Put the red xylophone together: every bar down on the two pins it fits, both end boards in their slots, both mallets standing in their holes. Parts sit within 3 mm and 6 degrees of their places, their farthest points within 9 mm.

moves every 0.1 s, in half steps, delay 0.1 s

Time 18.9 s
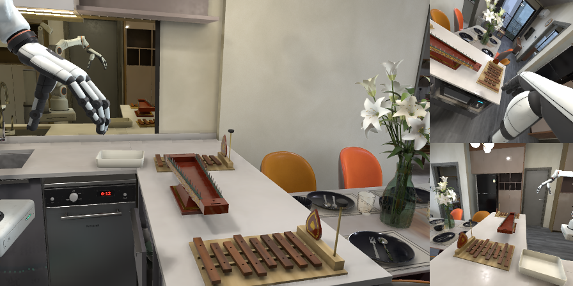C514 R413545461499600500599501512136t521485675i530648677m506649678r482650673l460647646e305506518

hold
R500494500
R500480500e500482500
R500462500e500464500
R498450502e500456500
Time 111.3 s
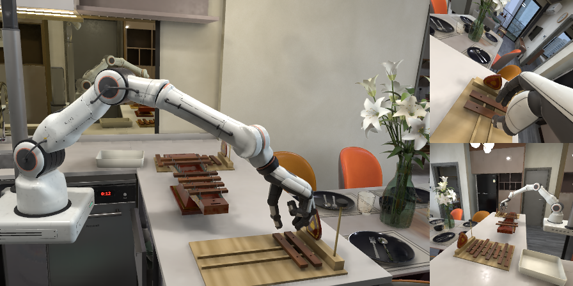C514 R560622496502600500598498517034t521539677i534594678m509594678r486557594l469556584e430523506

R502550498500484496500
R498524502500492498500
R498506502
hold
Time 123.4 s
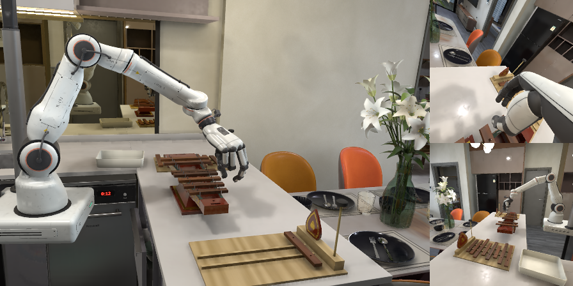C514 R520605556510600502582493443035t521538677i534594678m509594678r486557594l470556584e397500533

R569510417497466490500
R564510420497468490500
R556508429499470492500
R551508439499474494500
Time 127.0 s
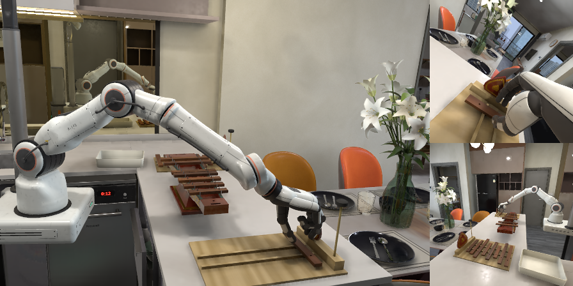C514 R571630498523597506593477527035t521538677i534594678m509594678r486557594l470556584e435532502

R496544500
R498544498
R496520498500500498500
R480506496
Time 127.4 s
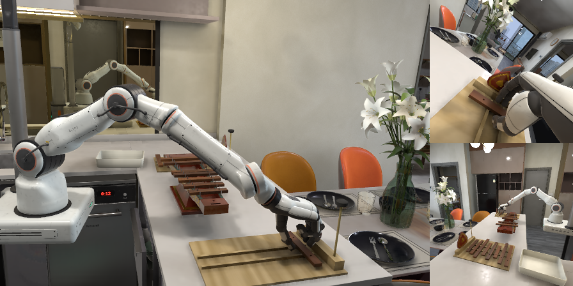C514 R571637498522597507593477527035t521538677i534594678m509594678r486557594l470556584e437535502

R469498493500500500500
R469496493497500510500t501500500
R476494496494500519500
R498492502494500523500
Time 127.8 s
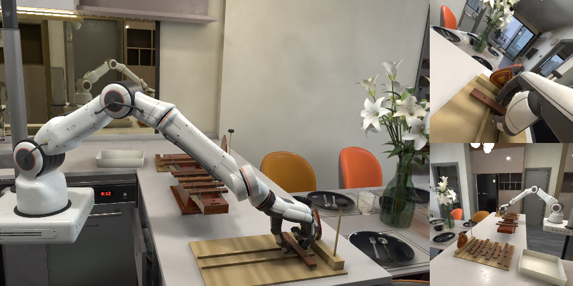C514 R566638497520598506594479527034t521538677i534594678m509594678r486557594l470556584e435532501

R517492508493500525500
R521498506494500519500
R510508501495500510500
R498512500
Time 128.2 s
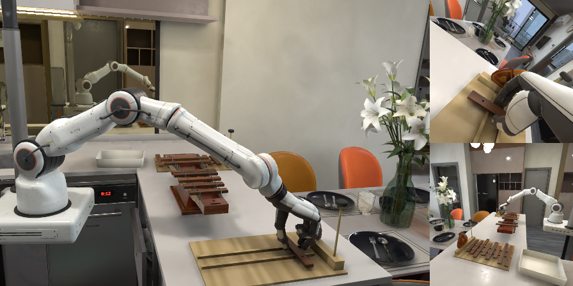C514 R567637497505600503596494528034t521539677i534594678m509594678r486557594l470556584e439538503

hold
R498500500
hold
hold
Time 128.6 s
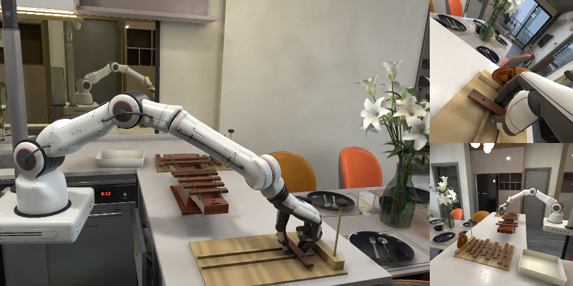C514 R567639497503600501596497528034t521539677i534594678m509594678r486557594l470556584e440539503

hold
Rt500502500i500498500m500498500
Rt500508500i500492500m500493500
Rt500502500i500499500m500499500
Rt501510498i499496499m500496499r500500498l501500498
Rt502520494i498491497m500491497r500500496l501500496
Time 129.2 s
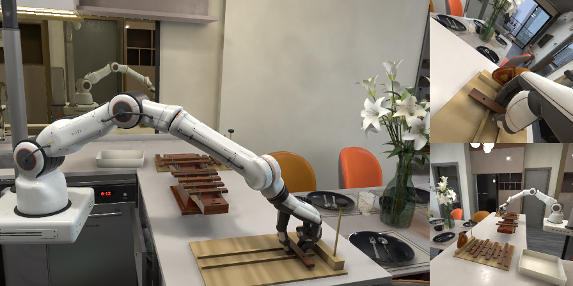C514 R567639497503600501596497528025t522543677i534589678m509590678r486557594l470556584e440539503

Rt502529491i498485496m499486495r500500496l501501496
R498496502t502525491r500500496l501501496
R496478502m499488495r500500496l501501497
R492456503500502500500r500501496l501501497
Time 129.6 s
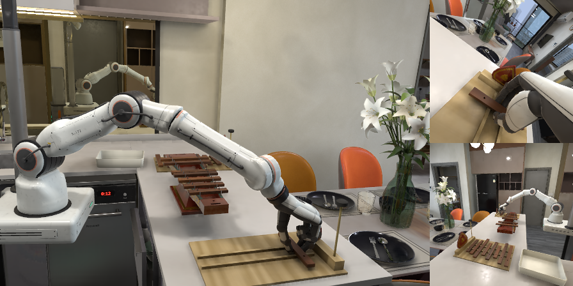C514 R567639497503600501596497528019t522548676i533588678m509588677r486557589l470557580e440539503

R481428510500506500500r500501496l500501497
R469412523500510500500r500501496l500501497
R460408538500514502500
R451418551500520502500t502524492r500501496l500501497
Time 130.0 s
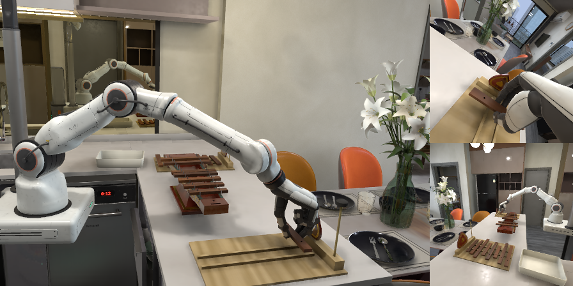C514 R565628499503600501597496525019t522548675i533588678m509588677r486558585l470558576e434529505

R443434565500526502500
R438446572498528502500
R438458574498528504500r499502498l500501499
R443468571500528504500
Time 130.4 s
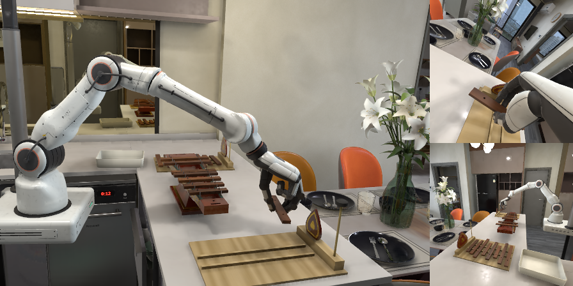C514 R553611512504600501600496506019t522548676i533588678m509588677r486559581l469559573e420513514

R443478569500528502500
R443482571498528502500
R442486574498528504500
R440490578500530504500
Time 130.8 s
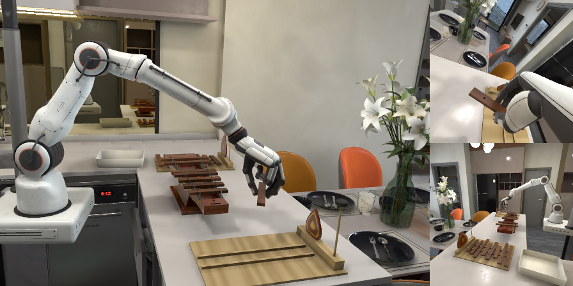C514 R542606525504600500599496487019t522548676i533588678m509588677r486560580l469560572e408505522

R435492582500532502500
R431492585498534502500
R431492585498534502500
R433494586500534504500
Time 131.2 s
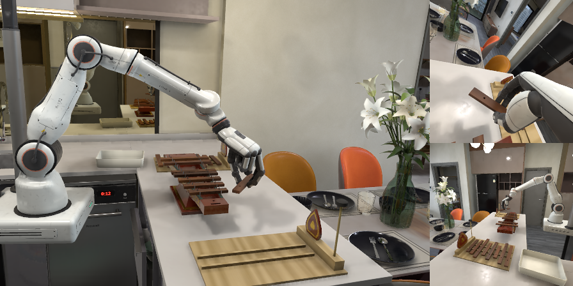C514 R529604543503600500593497464019t522548676i533588678m509588677r486560580l469560572e400501529

R433492586500534504500
R433492588500534504500
R431494587500534502500
R431494587500534502500
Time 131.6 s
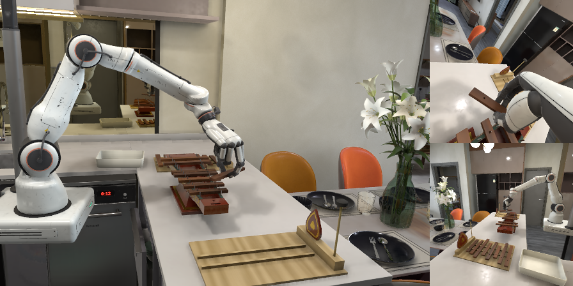C514 R513602563503600498579497439019t522548676i533588678m509588677r486560580l469560572e396501536

R431492587500534504500
R431494585500534504500
R433494586500534504500
R431496585500534504500
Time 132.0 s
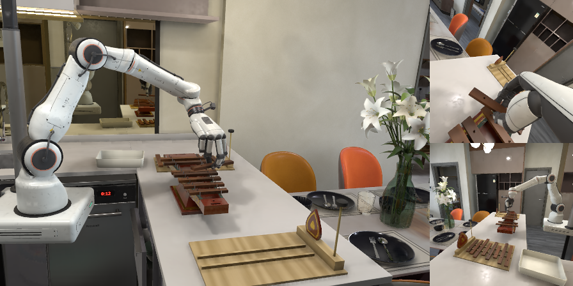C514 R501601580503600497563496423019t522548676i533588678m509588677r486560580l469560572e396503546

R431500585500534502500
R433512582502534502500
R440526572502530502500
R461536546500518502500
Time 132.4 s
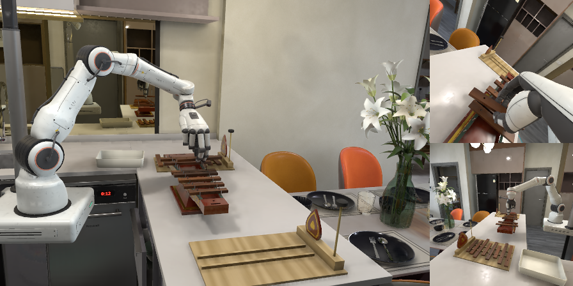C514 R485601600502600496539496408019t522548676i533588678m509588677r486560580l469560572e399509558

R482536522500508504500
R493522505502504504500
hold
hold
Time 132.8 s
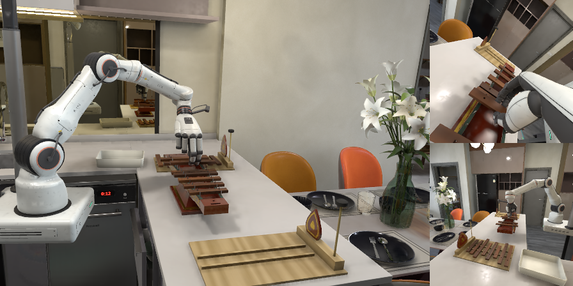C514 R480607607501600495530495405019t522548676i533588678m509588677r486560580l469560572e401514564

hold
hold
hold
R498498496
R499498494
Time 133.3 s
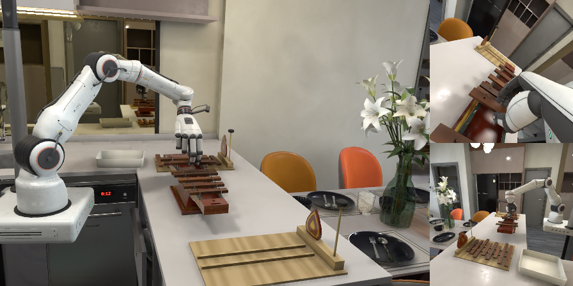C514 R480608607500600496530496405019t522548676i533588678m509588677r486560580l469560572e401514564

hold
hold
Rt501524492i498486495r500501499
hold
hold
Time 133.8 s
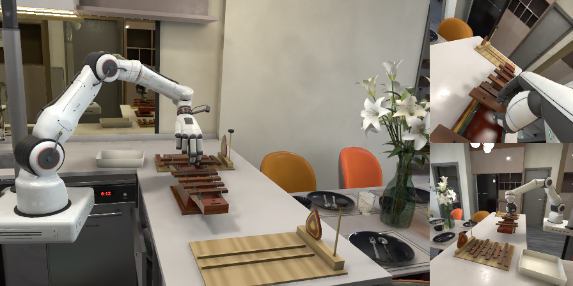C514 R480608607500600496530496405019t522548676i533588678m509588677r486560580l469560572e401514564

hold
R496502498502500498500
R494506497504500496500
R494508497
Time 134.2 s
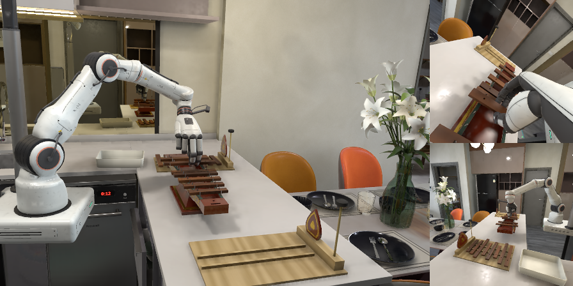C514 R480608607501600496530496405019t521547676i533587677m509588677r486561579l469560572e401514563

R496510498
R498512498
R498510498
hold
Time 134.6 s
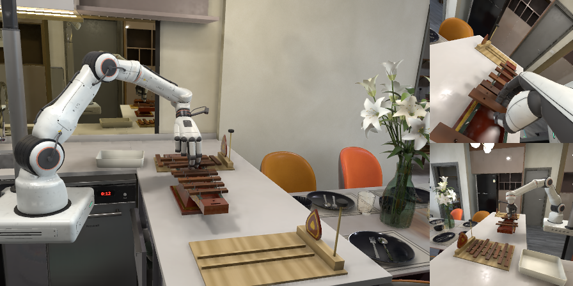C514 R480611607502600498530497405019t521547676i533587677m509588677r486561579l469560572e400513563

hold
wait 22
Rt503524492i498487496
hold
hold
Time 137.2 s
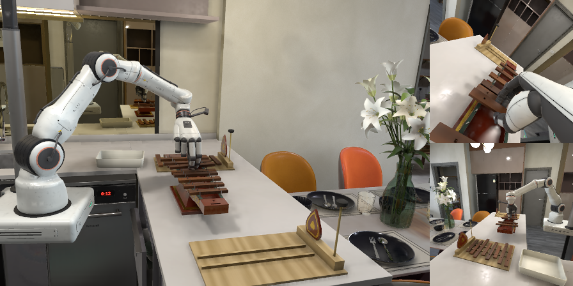C514 R480611607502600498530497405019t521547676i533587677m509588677r486561579l469560572e400513563

Rt503522493i499489497m500489496
Rt501510497i499495498m500495498
R498502498t499500500i499500500m500501500
Rt500499500i500501500
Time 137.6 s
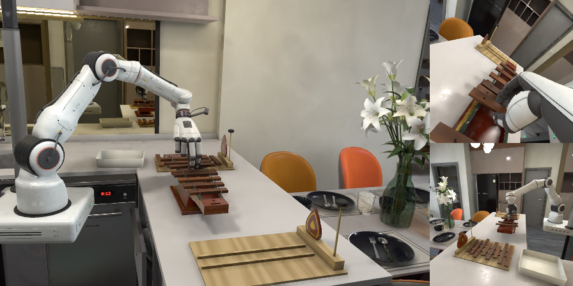C514 R480611607502600498530497405020t522547676i533588677m509588677r486561579l469560572e400513563

Rt500499500i500502500m500502500
Rt500499500i500503500m500502500
Rt500497500i500505500m500504500
Rt500493500i501508501m500507500r500498506l501497504
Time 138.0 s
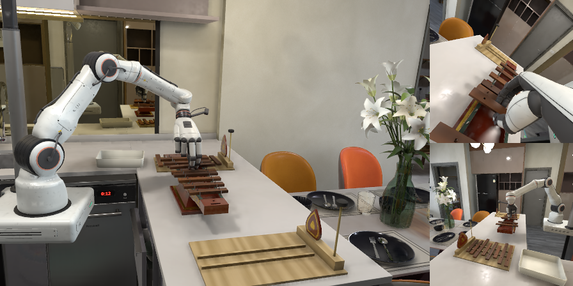C514 R480611607502600498530497405024t521544676i533589677m509590677r486561579l469560572e401513563

Rt500493500i501509501m500508501r500498505l500498504
Ri501509501m500508501r500497510l500498506
R498500496i501508501m500505501
R498490496500494500500m500504501r500500505l502497505
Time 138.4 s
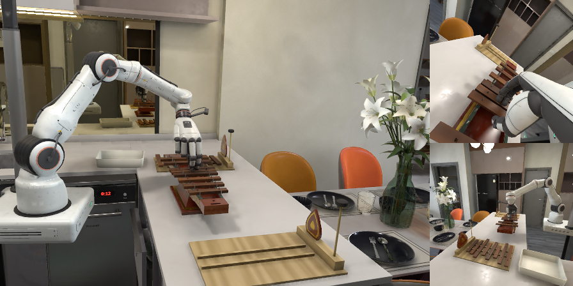C514 R479611607502600498530497405039t521537676i533598677m509597677r486558587l469557578e400513563

R496472498500488500500i501503501r500500503l502498504
R494450501502480500500i500497501m500498501r500500503l501498504
R489436507502470500500i500495500m500496500r500500503
R482436514500466500500i499495500r500500502l500500502
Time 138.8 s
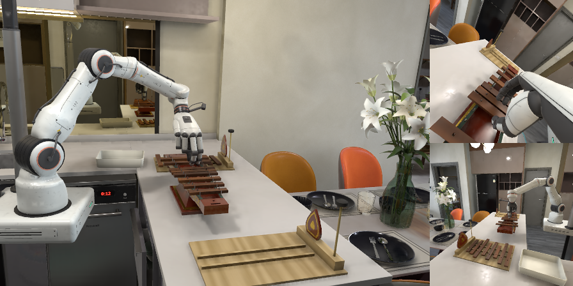C514 R479604608502600498541498409041t521537676i534600679m509599678r486557592l470555583e398511561

R476442520500466500500
R471450527500464500500l500501501
R469458531500464500500
R464468537500464500500
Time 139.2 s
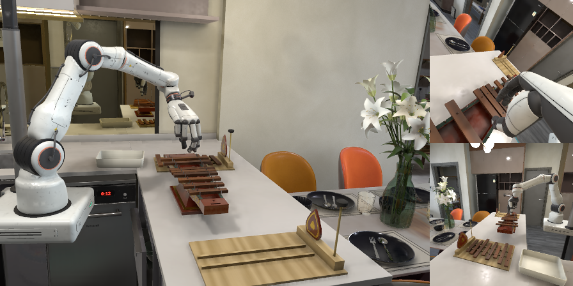C514 R474593613502600499564498423038t521537676i533596679m509596678r486557594l470555584e390504555

R460474540500466502500
R455480544500466502500
R451484547502464500500
R449492551502464500500
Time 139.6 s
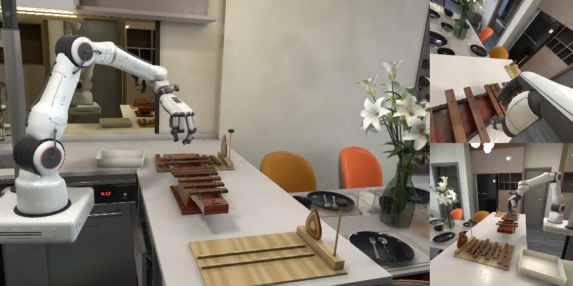C514 R465588623501600498582498442038t521537676i533596679m509596678r486557594l470555585e383501552

R444496555502464502500
R444502561502466502500
R441506562502466500500
R437510564502464500500
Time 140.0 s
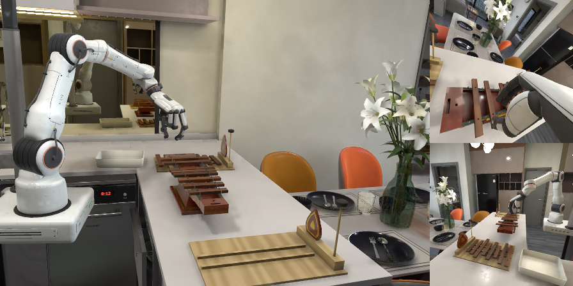C514 R453588636501600498594498466038t521537676i533596679m509596678r486557594l470555585e378500551

R435514566502464502500
R435516568504464502500
R435518570504464502500
R435520568504466502500
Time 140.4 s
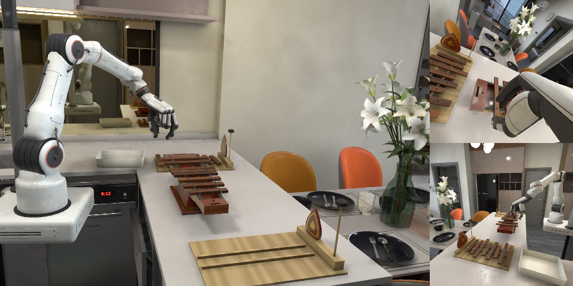C514 R441591649501600499599499490038t521537676i533596679m509596678r486557594l470555585e375500553

R437524566502466502500
R451526551502474502500
R466526535504482500500
R484520516504490500500
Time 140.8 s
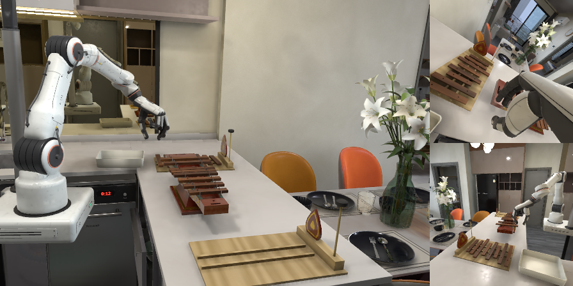C514 R428597664500600498599500515038t521537676i533596679m509596678r486557594l470555585e373502557

hold
hold
hold
hold
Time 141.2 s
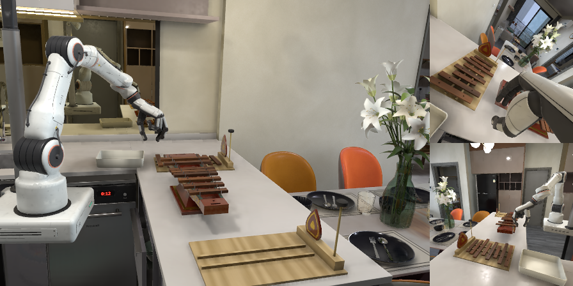C514 R426599665500600500598500518038t521537676i533596679m509596678r486557594l470555585e373502558

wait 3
B500502500
B502510500
R502500498 B504524500
R502502502 B507538500
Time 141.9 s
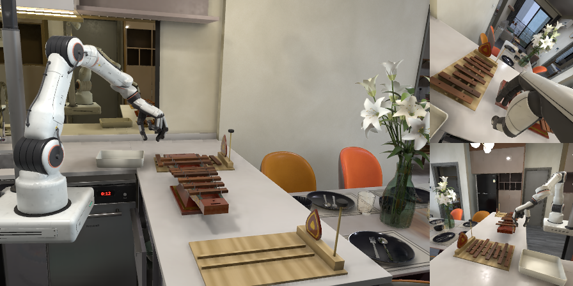C514 R426598666500600500598500518038t521537676i533596679m509596678r486557594l470555585e373502559

B509549500
B511556500
B511557500
B510555500
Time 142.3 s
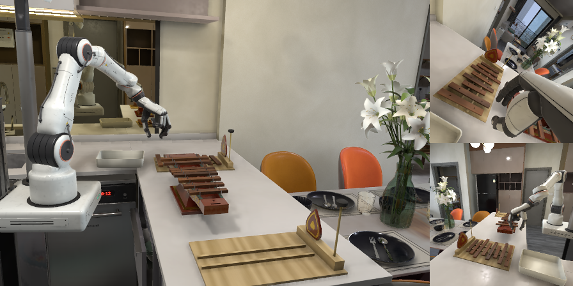C514 R428599687500600500598500518038t521537676i533596679m509596678r486557594l470555585e374502579

B508548500
B506536500
B504522500
B502509500
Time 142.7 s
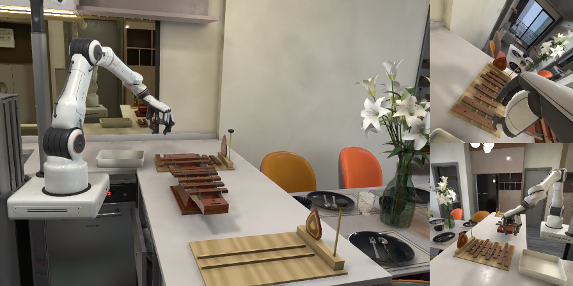C514 R429599708500600500598500518038t521537676i533596679m509596678r486557594l470555585e375502600

hold
hold
hold
hold
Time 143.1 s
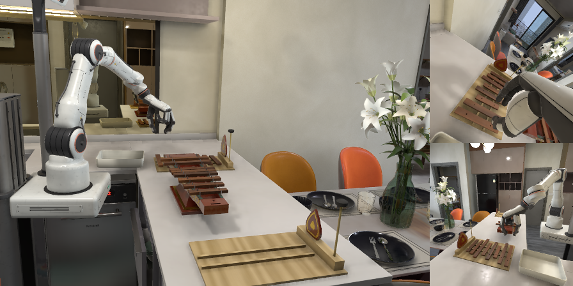C514 R429598710500600500598500518038t521537676i533596679m509596678r486557594l470555585e375502602

hold
hold
R500496498t500499500i500498499m500499500
R498482496500498500500t500501500
